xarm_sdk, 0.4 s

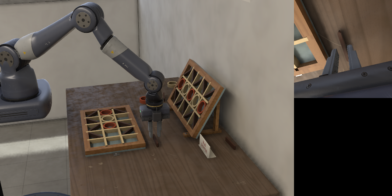R 576 -247 41, -1 0 -100, 100 -1 -1, 22. Base. Camera 283 -1470 755, 19 89 -41, 98 -22 -2
arm.set_servo_cartesian([575.6, -247.0, 40.6, -179.6, 0.1, 89.4])
arm.set_gripper_position(169)
base.move(0.0, 0.0, 0.0)

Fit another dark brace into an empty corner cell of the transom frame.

arm.set_servo_cartesian([578.3, -247.8, 16.9, -179.7, 0.2, 89.3])
base.move(0.0, -0.1, 0.0)
